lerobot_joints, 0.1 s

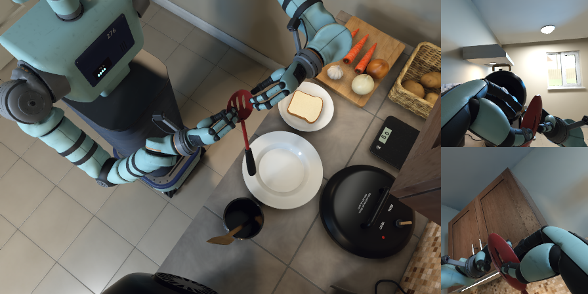R joints 35 9 -13 116 -145 28 -140, 487 7 388, 24 97 9, 71 -23 66, 0, tips 15 35 104, 18 46 105, 5 43 105. L joints 107 48 -100 55 -6 93 106, 516 55 420, -57 -64 -51, -41 76 -50, 28, tips 13 -19 104, 18 -60 105, 3 -60 105. Torso joints 326. Camera 627 -237 989, -18 26 -95, 82 57 0
{"right_j1.pos": 35.4, "right_j2.pos": 8.9, "right_j3.pos": -13.4, "right_j4.pos": 115.9, "right_j5.pos": -145.4, "right_j6.pos": 27.5, "right_j7.pos": -139.5, "right_grip.pos": 0, "right_thumb_x.pos": 15.5, "right_thumb_y.pos": 35.2, "right_thumb_z.pos": 104.3, "right_index_x.pos": 17.9, "right_index_y.pos": 46.2, "right_index_z.pos": 105.3, "right_middle_x.pos": 4.8, "right_middle_y.pos": 43.0, "right_middle_z.pos": 104.7, "left_j1.pos": 107.2, "left_j2.pos": 48.3, "left_j3.pos": -100.3, "left_j4.pos": 55.2, "left_j5.pos": -6.3, "left_j6.pos": 92.6, "left_j7.pos": 105.8, "left_grip.pos": 35, "left_thumb_x.pos": 12.7, "left_thumb_y.pos": -19.2, "left_thumb_z.pos": 104.4, "left_index_x.pos": 17.9, "left_index_y.pos": -59.8, "left_index_z.pos": 105.4, "left_middle_x.pos": 3.5, "left_middle_y.pos": -59.6, "left_middle_z.pos": 105.1, "t1.pos": 326.3}

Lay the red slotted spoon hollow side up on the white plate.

{"right_j1.pos": 35.6, "right_j2.pos": 10.4, "right_j3.pos": -15.1, "right_j4.pos": 114.7, "right_j5.pos": -144.8, "right_j6.pos": 25.9, "right_j7.pos": -140.8, "right_grip.pos": 0, "right_thumb_x.pos": 15.5, "right_thumb_y.pos": 66.2, "right_thumb_z.pos": 86.3, "right_index_x.pos": 15.9, "right_index_y.pos": 24.5, "right_index_z.pos": 94.0, "right_middle_x.pos": 4.2, "right_middle_y.pos": 33.1, "right_middle_z.pos": 99.0, "left_j1.pos": 106.9, "left_j2.pos": 48.1, "left_j3.pos": -100.4, "left_j4.pos": 46.4, "left_j5.pos": -10.7, "left_j6.pos": 101.1, "left_j7.pos": 104.0, "left_grip.pos": 42, "left_thumb_x.pos": 12.7, "left_thumb_y.pos": -15.2, "left_thumb_z.pos": 104.4, "left_index_x.pos": 17.9, "left_index_y.pos": -62.8, "left_index_z.pos": 105.4, "left_middle_x.pos": 3.5, "left_middle_y.pos": -62.6, "left_middle_z.pos": 105.1, "t1.pos": 326.3}
